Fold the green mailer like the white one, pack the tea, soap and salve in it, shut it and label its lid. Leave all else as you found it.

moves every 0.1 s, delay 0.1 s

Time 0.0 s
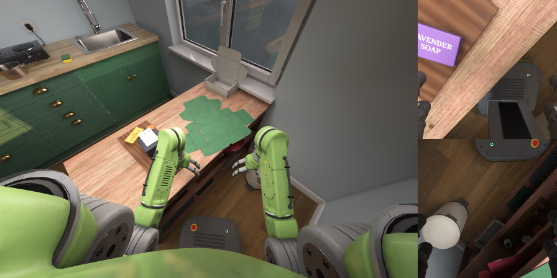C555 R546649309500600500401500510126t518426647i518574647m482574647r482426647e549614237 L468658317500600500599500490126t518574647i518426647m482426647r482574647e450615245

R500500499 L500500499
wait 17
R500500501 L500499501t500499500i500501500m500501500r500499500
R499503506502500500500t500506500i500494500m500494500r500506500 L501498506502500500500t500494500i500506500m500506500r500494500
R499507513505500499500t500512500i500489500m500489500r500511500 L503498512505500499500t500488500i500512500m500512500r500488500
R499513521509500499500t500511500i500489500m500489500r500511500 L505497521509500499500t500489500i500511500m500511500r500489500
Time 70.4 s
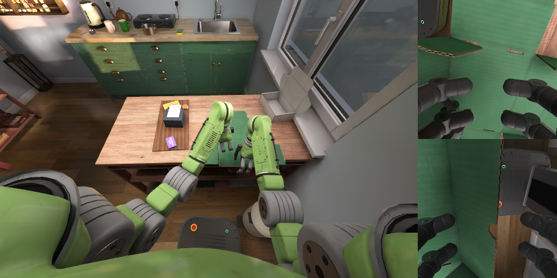C555 R540666327482596477497476403076t518454646i518546645m482546645r482454645e550610263 L521657353515599503478500598027t518522631i518479631m482480631r482521631e474621289

R501496513504516498500 L500496512501481499500t500499498i500505498m500504497r500495498
R502498513502518498500t500499500 L500496511501481499500t500498500i500501500m500500499r500499500
R501498513502518498500t500499500 L500495510500481499500t500498500i500502500m500501500r500498500
R501498513502518497500 L499496510500481499500t500499501i500498501m500498501r500502501
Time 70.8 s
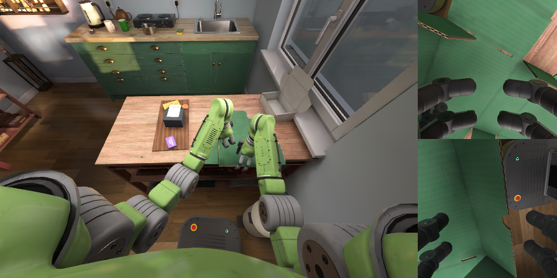C555 R541664332481597487473482405083t518451646i518550647m482550647r482450647e550614263 L521655358515599508451500587023t518521630i518482630m482482630r482518630e475621291

R501498513502518497500 L499496510501481499500
R501498513502518498500 L499496511501481498500
R501498514502519498500 L499496512500481498500
R501498514502519497500 L497499515500482499500
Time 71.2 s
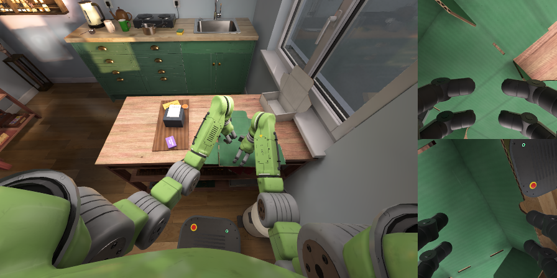C555 R542663338482598494448486416084t518450646i518550647m482550647r482450647e550617266 L521654363514598512429502570024t518521631i518480631m482480630r482520631e476620293

R500499513502518497500 L496501518501481499500
R501498513502518498500 L494504522501481499500
R501498514502518498500 L493506525500481499500
R501498514502519497500 L493507527500481499500
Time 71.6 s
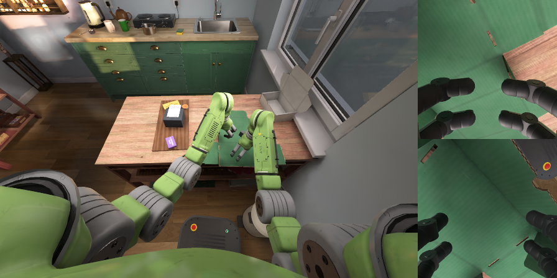C555 R543663346486599502424490435084t518450646i518550647m482550647r482450647e550619269 L519655373511598516410503544024t518521631i518480631m482480630r482520631e477618299

R501498514502518497500 L493506527501481498500
R501498513502518497500 L492506526501481498500
R500498513503518497500 L493507525501482499500
R500498513503519498500 L494510523501484499500
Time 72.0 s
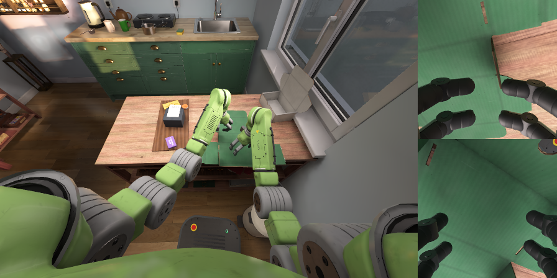C555 R543662351491599507411495455084t518450646i518550647m482550647r482450647e549620272 L517658384508598518402504521024t518520631i518480631m482480630r482520631e478614305

R501498514502519498500 L495513519501486499500
R501498514502518497500 L496514511501491499500
R501498514502518497500 L498512505501496499500
R500500512502517498500 L499507501
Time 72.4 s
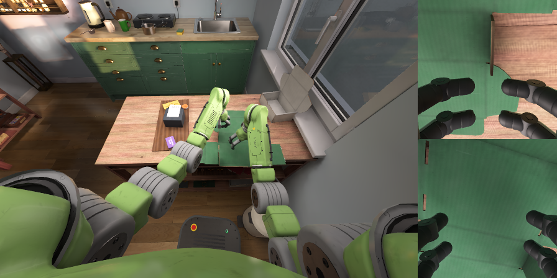C555 R544662357497599511402500481084t518450646i518550647m482550647r482450647e547621276 L515664391506598520400505504024t518520631i518480631m482480630r482520631e479611308

R500505511502516498500
R501516508502512498500
R500527505501507499500
R500533501501503500500
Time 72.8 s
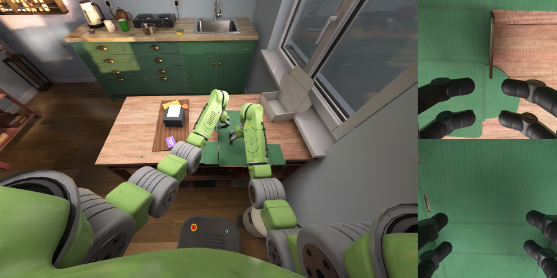C555 R545667362503599513400503502084t518450646i518550647m482550647r482450647e547623278 L515665391506598521400506504024t518520631i518480631m482480630r482520631e479612308

R500532500501501500500
R500525498
R499517497
R499512497
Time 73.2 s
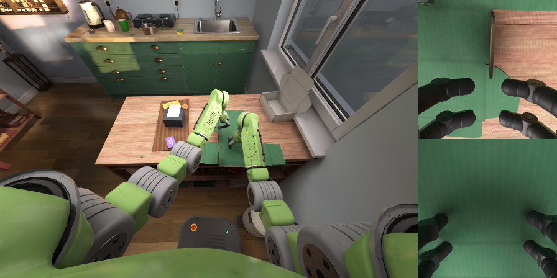C555 R545678363503599514400502503083t518450646i518549646m482550647r482450647e547626277 L515665391506598521400506504024t518520631i518480631m482480630r482520631e479612308

R500514497i500501501
hold
Ri500502502
hold
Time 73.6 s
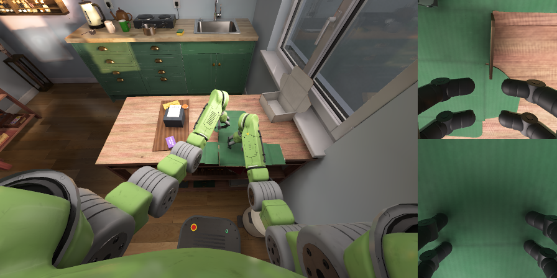C555 R545678364501599514400500503082t518450646i518548645m482550647r482450647e547627279 L515665392506598521400506504024t518520631i518480631m482480630r482520631e479612310

Ri500503503
hold
hold
Ri500504503
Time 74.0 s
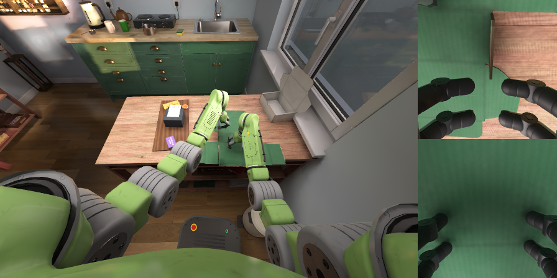C555 R545678364500599514400500503082t518450646i518548645m482550647r482450647e547626279 L515665392506598521400506504024t518520631i518480631m482480630r482520631e479612310

L499500501
Ri500505503
Rt500499501
L500500501
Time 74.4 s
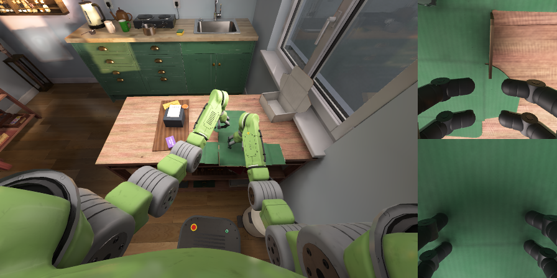C555 R545678364500599514400499503082t518450647i518548646m482550647r482450647e547626279 L515665392506598521400506504024t518520631i518480631m482480630r482520631e479612310

Ri500506502
R500512497
R500510497
R500508497i500507502
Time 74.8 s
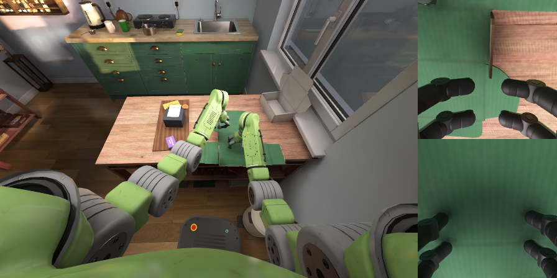C555 R545678364500599514400499503082t518450647i518548647m482550647r482450647e547626279 L515665392506598521400506504024t518520631i518480631m482480630r482520631e479611310

R500505497
R500504494t500500499i500507501 L499500497
R499505489 L499500492
R499505485i500506500 L500499487
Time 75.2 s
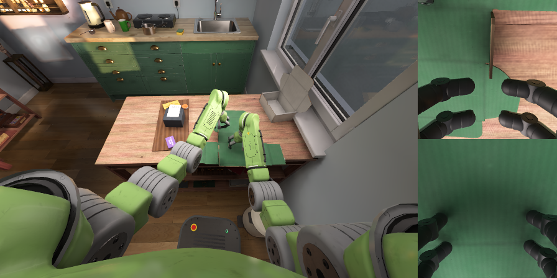C555 R545678362501599514400500503086t518450647i518551648m482550647r482450647e547627276 L515665390506598520400506504024t518520631i518480631m482480630r482520631e478613308

R499505483 L500498486
R500506486i500502500 L499499489
R500509492
R500511496i500497500
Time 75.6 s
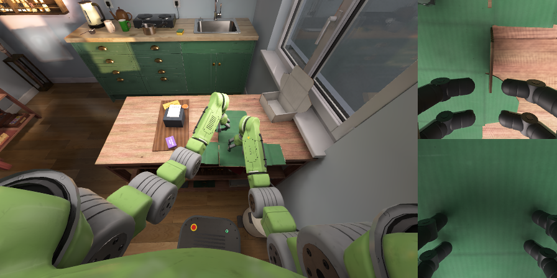C555 R545678358501599515400500504091t518450646i518557647m482550647r482450647e547628273 L515665387506598521400506504024t518520631i518480631m482480630r482520631e478616305

R500513497i500496500 L500501500
R500513496i500494501
R500513496i500496501m500498500r500501500
Rt500505501i500491502m500492500r500507500
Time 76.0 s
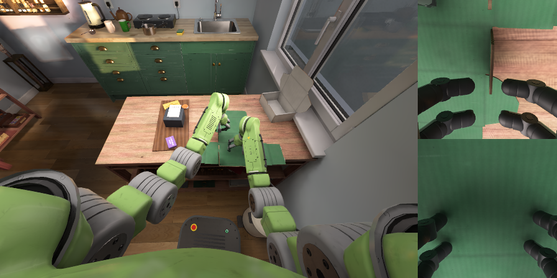C555 R545678359500599515400500504091t518449646i518556645m482550647r482450647e548628274 L515665387506598521400506504024t518520631i518480631m482480630r482520631e478616306

Rt500509501i500486502m500488500r500512500
Ri500487502m500492500r500509500
Rt500506500i500489502m500499500r500501500 L500501503
Rt500504500i500490502m500504500r500496500 L500504506500499500500
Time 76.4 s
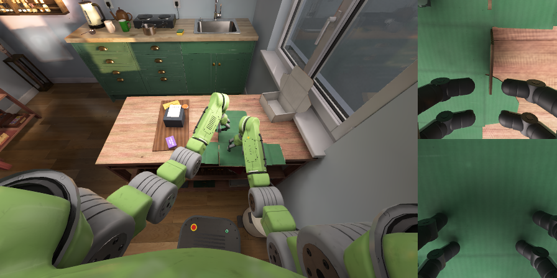C555 R545678359501599514400500504090t518450647i518556645m482540647r482460647e548628274 L515665387506598521400506504024t518520631i518480631m482480630r482520631e478615306

Rt500502500i500491502m500506500r500494500 L500508509
Ri500492502m500505500r500495500 L501511512
Rt500501500m500504500 L501514510
Ri500493502r500497500 L500514506
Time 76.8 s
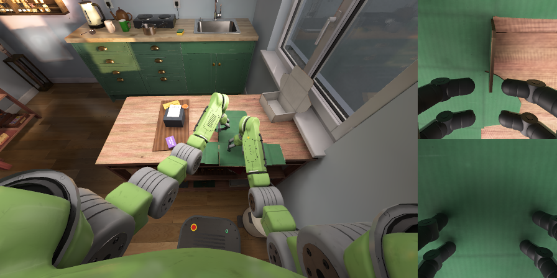C555 R545678359501599514400500503089t518450646i518556645m482547647r482454647e548628274 L516671392506598520400506503024t518520631i518480631m482480630r482520631e479612309

Rm500502500 L500512501
L500508500
Rt500501501i500494502 L501505500
Rm500501500r500499500
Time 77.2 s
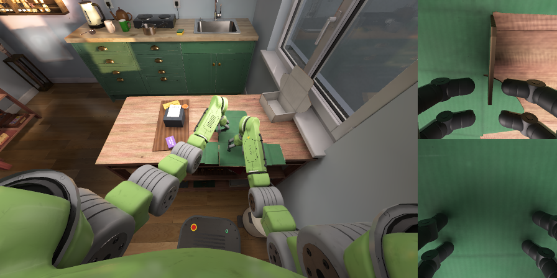C555 R545678359501599514400500503090t518450646i518556645m482548647r482452647e548628274 L516674392506598521400506503024t518520631i518480631m482480630r482520631e479612309

hold
Lt500496500i500503500m500502500r500497500
Lt500494500i500505500m500505500r500495500
Li500505500r500495500
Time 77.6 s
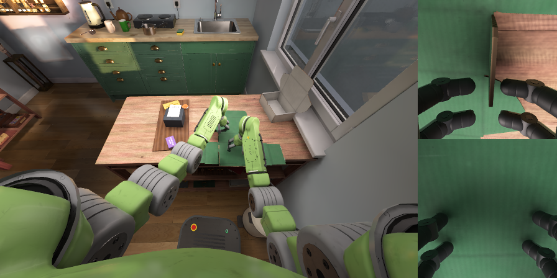C555 R545678359501599514400500504090t518450647i518556645m482548647r482452647e548628274 L516674392506598521400506503019t518517631i518482631m482482630r482518631e479613309

Rm500501500 Lt500497500i500505500m500505500r500495500
Lt500497500i500505500m500505500r500495500
Li500505500m500505500r500495500
Lt500497500i500505500m500505500r500495500
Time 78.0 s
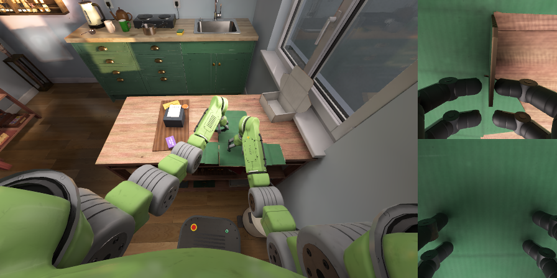C555 R545678359501599514400501504090t518450647i518556645m482549647r482452647e548628274 L516674392506598521400506503008t518513631i518488631m482488630r482512631e479613309

Lt500496500i500505500m500505500r500495500
Lt500496500i500505500m500505500r500495500
Lt500496500i500505500m500505500r500495500
Lt500500499i500501499m500500499r500499499
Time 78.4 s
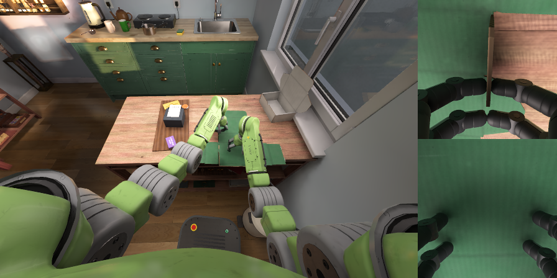C555 R545678359501599514400501504090t518450647i518556645m482549647r482452647e548628274 L516674392506598521400506503000t518509631i518493631m482493631r482507631e479613309

Lt500497497i500506496m500506496r500494496
Lt500493494i500512491m500511492r500488491
Lt500490493i500515489m500515490r500485489
R501512496 Li500514491r500486490
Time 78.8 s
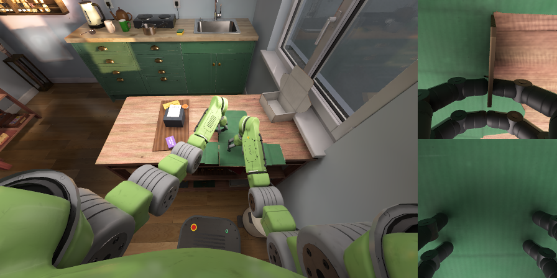C555 R545678359501599514400501504090t518450647i518556645m482549647r482452647e548628274 L516674392506598521400506503000t518509630i518494630m482495629r482505629e479613309

R501508496 Lt500490494m500514491r500485491
R501503496 Li500515491
R501498496
R501494496i500493501m500499500r500501500
R500494498t500499500m500501500r500498500
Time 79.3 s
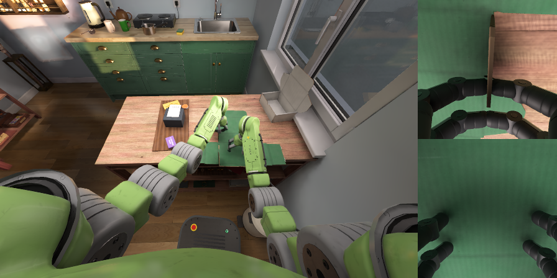C555 R545677357502599514400502504084t518451647i518551647m482549647r482452647e547628272 L516674392506598521400506503000t518508630i518495630m482494629r482505630e479613308

Ri500498500
hold
Ri500501500
hold
